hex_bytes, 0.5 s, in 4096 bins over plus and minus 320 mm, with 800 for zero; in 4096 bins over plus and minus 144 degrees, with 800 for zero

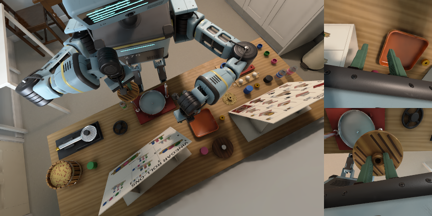R -218 607 325, -1 100 1, -80 0 -60, 23. L 58 735 213, 0 100 0, 92 0 40, 43. Base. Camera 851, -8 93 35, 100 9 0

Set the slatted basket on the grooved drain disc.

8D161C9167FF803800FFF50F9C98098007FC8119C1800800800
